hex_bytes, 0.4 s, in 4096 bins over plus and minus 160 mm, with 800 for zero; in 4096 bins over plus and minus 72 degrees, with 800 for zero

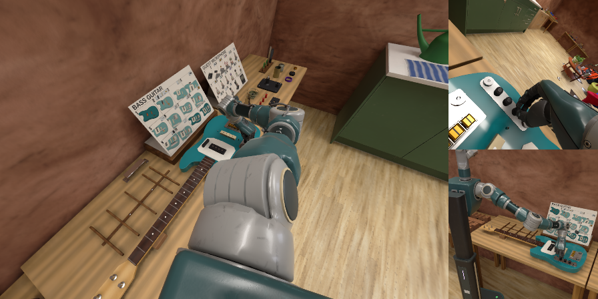R 116 673 589, -1 100 0, 96 1 -28, 0, tips 15 39 124, 24 54 126, 6 53 126, -10 40 66, -21 39 60. Base. Head -74 53. Camera 770, 0 80 60, 100 0 0

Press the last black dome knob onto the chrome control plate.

7FC80082D800800800FFF8289437627D57537B67EE7677A28008017E17FD8067E4800800800800800
